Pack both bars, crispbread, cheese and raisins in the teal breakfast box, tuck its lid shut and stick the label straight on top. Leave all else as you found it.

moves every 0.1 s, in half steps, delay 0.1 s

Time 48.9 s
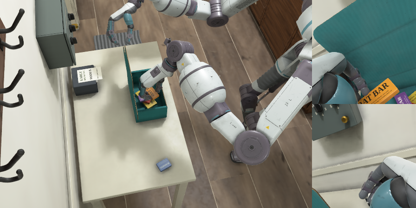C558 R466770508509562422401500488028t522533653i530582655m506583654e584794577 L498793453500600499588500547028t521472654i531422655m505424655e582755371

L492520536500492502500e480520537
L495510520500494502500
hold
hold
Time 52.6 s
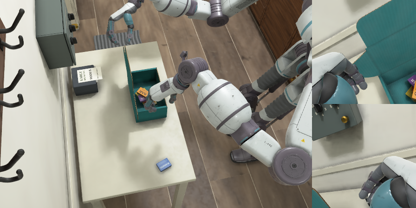C558 R466771508509562422401500488028t521533653i530582655m506583654e584794577 L511781424509599509597490520057t521481653i530404655m505403655e614734340

L498530400506536494500
L494538406504536494500
L492540416502538498500
L493542426500538500500
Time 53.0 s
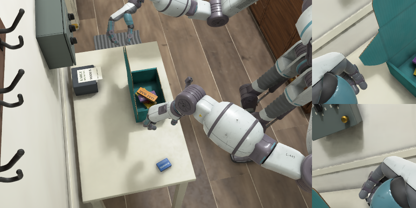C558 R466770508509562422401500488028t522533653i530582655m506583654e584794577 L511787405515598508599485494057t521481653i530404655m505403655e625727334

L495544432498536502500
L497544440498536504500
L498542446498536506500
L498540452500536508500
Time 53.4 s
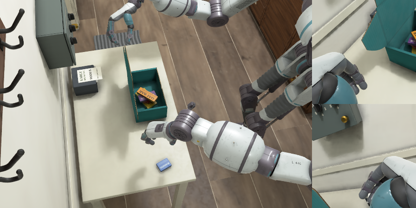C558 R466771508509562422401500488028t522533653i530582655m506583654e584794577 L510795391515599503594487468057t521481653i530404655m505403655e629726333

L500540456500536510500
L502540460500536510500
L502538464500536510500e502502500
L503536468502536510500
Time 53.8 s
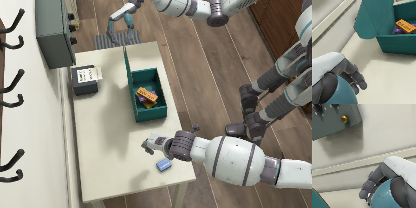C558 R466770508509562422401500488028t522533653i530582655m506583654e584794577 L510803382508600500583493445057t521481653i530404655m505403655e631726333

L503534468502538510500
L503534472502538508500
L501532476504536508500
L501528484504532506500
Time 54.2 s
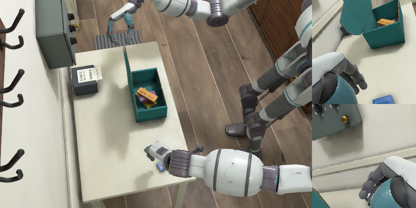C558 R466770508509562422401500488028t522533653i530582655m506583654e584794577 L510810376502600500566499425057t521481653i530404655m505403655e630730334

L501520488502526504500
L502512494500520502500
L502506498500512500500
hold
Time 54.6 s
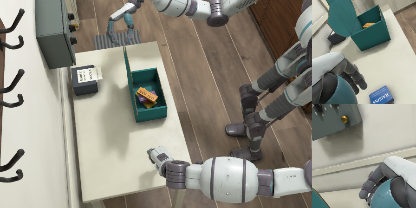C558 R466771508509562422401500488028t522533653i530582655m506583654e584794577 L510814374499600502551502414057t521481653i530404655m505403655e628733336

hold
hold
L502508510
L507516522
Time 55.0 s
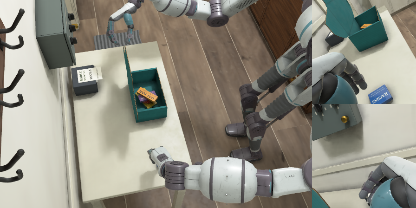C558 R466770508509562422401500488028t522533653i530582655m506583654e584794577 L510815374499600502551502414057t521481653i530404655m505403655e628734336

L509526532498498500500
L511528534
L509530526500498500500
L505530516
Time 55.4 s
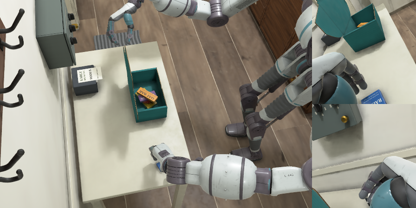C558 R466771508509562422401500488028t522533653i530582655m506583654e584794577 L512820380499600501552501414057t521481653i530404655m505403655e628736336

L502530506
L502528502t500497500i500503500m500503500
L500518500t500494500i500506500m500506500
L500508500t500494500
